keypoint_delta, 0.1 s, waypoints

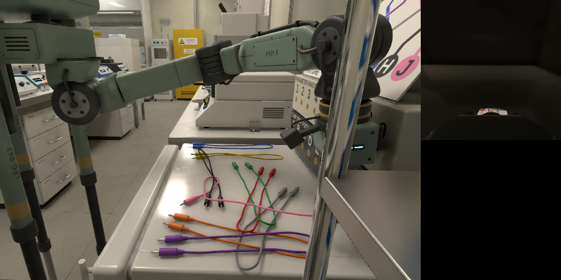R 200 236 343, 10 99 0, -4 0 -100, 11. Base. Camera 309, 0 33 94, 100 0 0

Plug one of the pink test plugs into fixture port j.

R501501500512499488513498509 B499500500
